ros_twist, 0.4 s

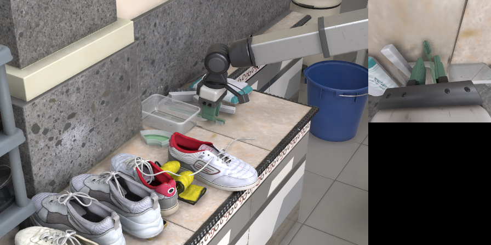R 276 -804 476, 1 -10 -100, 99 12 0, 22. Camera 1646 -22 1394, -72 -46 -52, -54 84 0

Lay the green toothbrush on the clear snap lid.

twist: {linear: {x: 0.000, y: 0.002, z: -0.015}, angular: {x: 0.00, y: 0.00, z: 0.00}}
gripper: {position: 0.022}
